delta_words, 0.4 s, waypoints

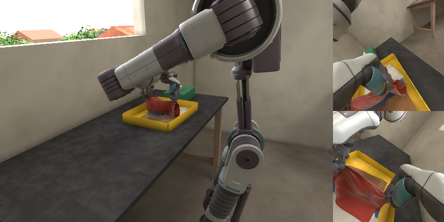R -133 433 1469, 0 100 -1, -51 -1 -86, 0, tips 18 43 152, 27 59 153, 6 63 153. L 36 432 1371, 1 100 0, -51 0 -86, 0, tips 20 -45 153, 30 -61 154, 6 -59 152. Base. Camera 565, -1 35 94, 100 3 0

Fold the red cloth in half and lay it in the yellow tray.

R left 15 down 15 near 25 tipaway 0t506520493i502486494m500495498 L left 15 down 16 near 25 tipaway 0t504476491i499516493m500504498 B500500500
